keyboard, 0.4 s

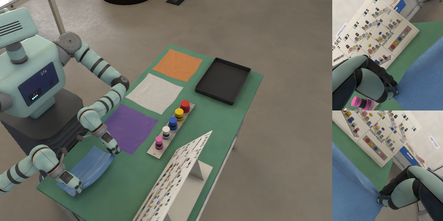R -346 997 436, 12 99 -8, 82 -15 -55, 0, tips 13 28 105, 17 39 104, 4 38 105. L -229 998 602, 12 99 -9, -82 15 55, 0, tips 12 -25 104, 18 -35 103, 3 -36 104. Base. Camera 1103, 0 76 65, 100 0 0

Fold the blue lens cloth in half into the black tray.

R> d16 r56 w5 k5 q1 l7 L> d12 r57 w8 k5 q1 l7
